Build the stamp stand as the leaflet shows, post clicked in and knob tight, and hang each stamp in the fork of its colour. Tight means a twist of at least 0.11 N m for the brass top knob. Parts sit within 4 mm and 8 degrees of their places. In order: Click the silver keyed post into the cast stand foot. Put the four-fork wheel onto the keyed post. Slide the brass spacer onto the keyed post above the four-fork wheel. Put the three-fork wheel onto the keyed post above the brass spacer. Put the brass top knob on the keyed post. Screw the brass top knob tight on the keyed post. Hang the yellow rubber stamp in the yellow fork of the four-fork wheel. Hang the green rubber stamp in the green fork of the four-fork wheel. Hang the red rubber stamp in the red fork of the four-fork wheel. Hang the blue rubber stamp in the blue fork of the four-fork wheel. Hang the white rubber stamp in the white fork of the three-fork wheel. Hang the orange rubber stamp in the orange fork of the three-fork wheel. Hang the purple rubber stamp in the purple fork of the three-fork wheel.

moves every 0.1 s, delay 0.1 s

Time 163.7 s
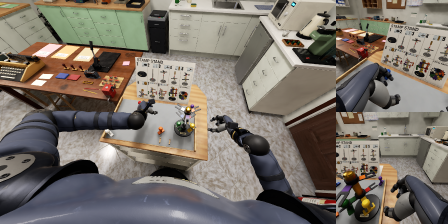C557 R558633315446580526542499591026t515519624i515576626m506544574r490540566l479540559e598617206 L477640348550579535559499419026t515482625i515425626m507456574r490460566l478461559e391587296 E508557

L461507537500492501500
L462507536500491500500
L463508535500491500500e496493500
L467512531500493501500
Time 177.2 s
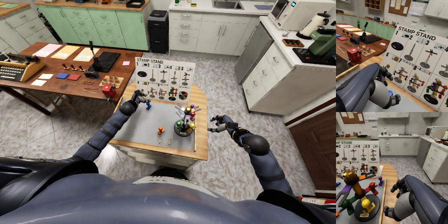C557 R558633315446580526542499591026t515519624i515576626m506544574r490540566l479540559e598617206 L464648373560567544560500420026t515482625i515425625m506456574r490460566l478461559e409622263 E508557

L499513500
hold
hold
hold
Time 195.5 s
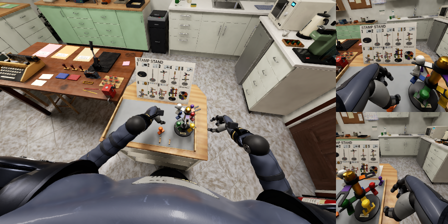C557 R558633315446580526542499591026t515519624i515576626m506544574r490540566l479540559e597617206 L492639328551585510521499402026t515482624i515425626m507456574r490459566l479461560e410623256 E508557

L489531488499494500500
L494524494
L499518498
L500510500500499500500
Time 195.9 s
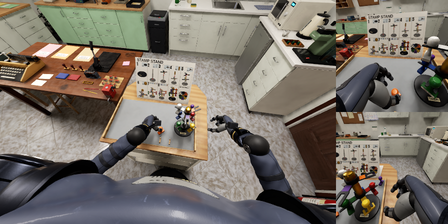C557 R558633315446580526542499591026t515519624i515576626m506544574r490540566l479540559e598617206 L488651324550586513528498404026t515482624i515425626m507456574r490459566l479461560e407623245 E508557

hold
hold
hold
hold
L501509501500501501500
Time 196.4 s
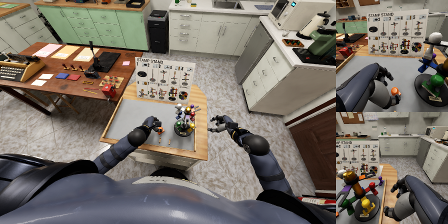C557 R558633315446580526542499591026t515519624i515576626m506544574r490540566l479540559e598617206 L488652324550586514529498404026t515482624i515425626m507456574r490459566l479461560e408623244 E508557

L501518501500502501500t500496500i500506500
L501521500t500495500
L500518499t500495500i500506500e499500499
L500510500t500495500i500507500
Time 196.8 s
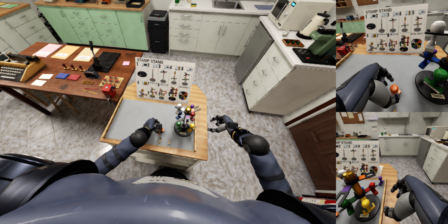C557 R558633315446580526542499591026t515519624i515576626m506544574r490540566l479540559e597617206 L488659324549586513528498404020t515478624i515430626m507456574r490459566l479461560e408623243 E508557

Lt500496500i500507500
L500500500t500496500i500507500
Lt500495500i501507500
Lt500497499i500504499
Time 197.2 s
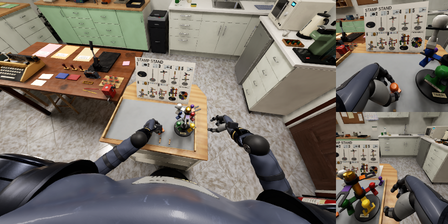C557 R558633315446580526542499591026t515519624i515576626m506544574r490540566l479540559e598617206 L488661324549586513528499404013t515474625i515436626m507456574r490459566l479461560e408623243 E508557

Lt500493498i501508497m500500498r500500498l500500498
Lt500492498i501508497m500500497r500500497
Lt500490498i501509498m500500497l501500497
L500497500m500500497r500500497
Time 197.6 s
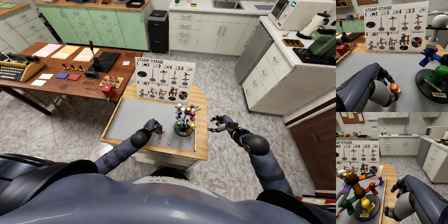C557 R558633315446580526542499591026t515519624i515576626m506544574r490540566l479540559e598617206 L488661324549586513528499404012t515474624i515438626m507456572r490459564l479461558e408623243 E508557

L500487501t501491498i501509498m500500497r500500497l501500498
L501475504500502500500m500500497l500500498
L504466513500506500500m500500497r500500497l500500498
L507461523500511500500
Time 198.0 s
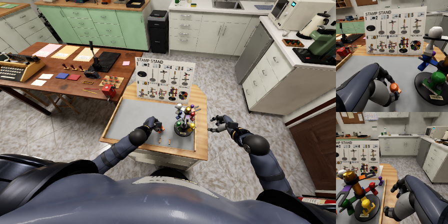C557 R558633315446580526542499591026t515519624i515576626m506544574r490540566l479540559e598617206 L489654325550586512525499403012t515474624i515437626m507456568r491460561l479461555e407623245 E508557

L509459530500514500500m500500497l500499498e492489552
L510458533500516500500r499499498
L511459534500517500500
L513461534500517499500
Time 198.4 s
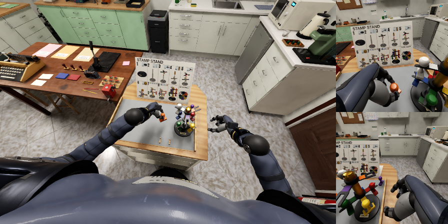C557 R558633315446580526542499591026t515519624i515576626m506544574r490540566l479540559e598617206 L493636337551586502505499400012t515474624i515437626m507456565r490459558l479460553e405619265 E508557

L516466533500517499500
L519471532500518500500
L522479530500519500500
L523486527500519499500
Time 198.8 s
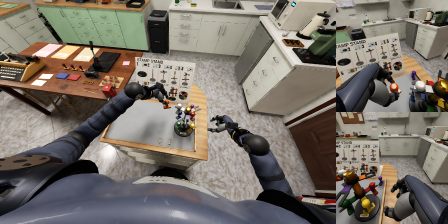C557 R558633315446580526542499591026t515519624i515576626m506544574r490540566l479540559e598617206 L500623351550586488479499402012t515474624i515437626m507456565r490459558l479459553e408611286 E508557

L526492524500518499500
L528497522500518499500
L530500518500518499500
L531501515500518500500
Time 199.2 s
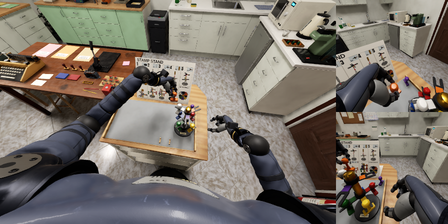C557 R558633315446580526542499591026t515519624i515576626m506544574r490540566l479540559e598617206 L512620360545585474453499412012t515474624i515437626m507456565r490459558l479459553e418605301 E508557

L532500511501518500500
L533500508501518499500
L533500504500518499500
L534500500500518500500
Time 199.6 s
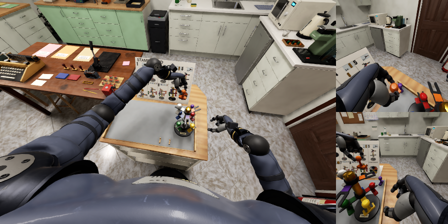C557 R558633315446580526542499591026t515519624i515576626m506544574r490540566l479540559e597617206 L523620364538585465433499426012t515474624i515437626m507456565r490459558l479459553e432599310 E508557

L534500496501518500500
L533500493501518500500
L530500489500518500500
L527499485500518500500
